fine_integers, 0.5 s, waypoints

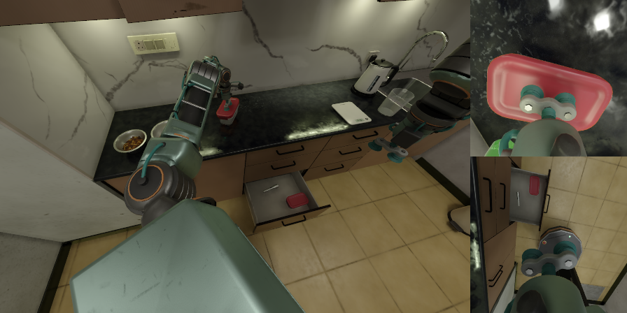R 555 1 1099, 0 0 -100, 0 -100 0, 40. L 558 676 856, 10 -7 -99, -84 -54 -5, 0. Camera 97 56 1422, 38 45 -81, 77 -64 0
55548,75,109948,-31414,7,-5,4000,55808,67617,85588,27377,-15062,1898,0

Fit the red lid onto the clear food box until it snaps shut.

55591,79,109924,-31418,5,0,4000,56476,67385,85214,27382,-15060,1898,0
